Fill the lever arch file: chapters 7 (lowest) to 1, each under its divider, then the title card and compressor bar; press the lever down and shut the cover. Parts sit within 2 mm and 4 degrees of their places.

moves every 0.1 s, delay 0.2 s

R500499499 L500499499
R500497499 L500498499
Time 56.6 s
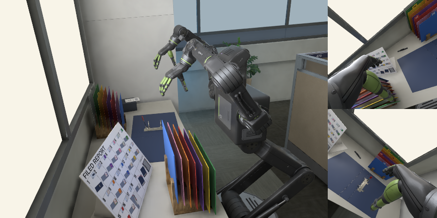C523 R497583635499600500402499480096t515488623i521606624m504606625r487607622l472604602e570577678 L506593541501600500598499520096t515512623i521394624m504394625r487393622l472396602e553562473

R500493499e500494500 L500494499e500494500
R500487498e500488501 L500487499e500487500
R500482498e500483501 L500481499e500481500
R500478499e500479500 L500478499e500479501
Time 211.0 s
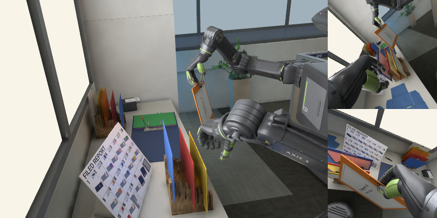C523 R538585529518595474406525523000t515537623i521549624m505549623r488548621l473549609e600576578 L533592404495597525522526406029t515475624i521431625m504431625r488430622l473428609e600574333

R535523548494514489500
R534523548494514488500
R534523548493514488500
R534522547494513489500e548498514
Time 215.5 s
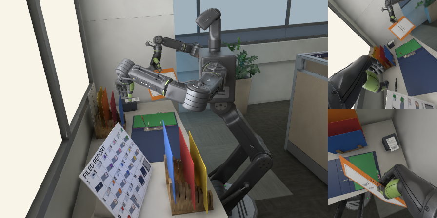C523 R479606701533577445435561546000t515537624i521549624m505549622r488548621l473549609e551579726 L451592533493597525527526407029t515475624i521431625m504431625r488430622l473428609e522573464

B510487501
B506493500
hold
hold
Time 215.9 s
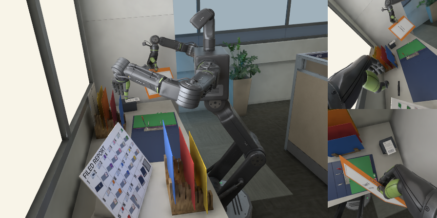C523 R475606707533577445435561546000t515537624i521549624m505549622r488548621l473549609e547579732 L447592539493597525527526407029t515475624i521431625m504431625r488430622l473428609e518574470

Rt502535482i498478488
hold
hold
hold
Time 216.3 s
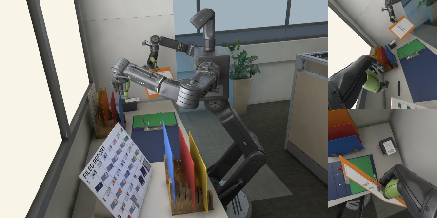C523 R475605706533577445435560546000t515537624i520549624m505548622r488547620l473549609e547579732 L448592538493597525527526407029t515475624i521431625m504431625r488430622l473428609e518573470

hold
hold
hold
R501502499498501499500
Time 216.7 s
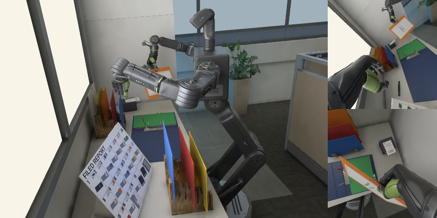C523 R475606706533577445435561546000t515536624i520548624m505548622r488547620l473549609e546579732 L447592538493597525527526407029t515475624i521431625m504431625r488430622l473428609e518573471

R500507498497502498500
R498513497495504497500
R498518496492505495500
R497525496489507494500
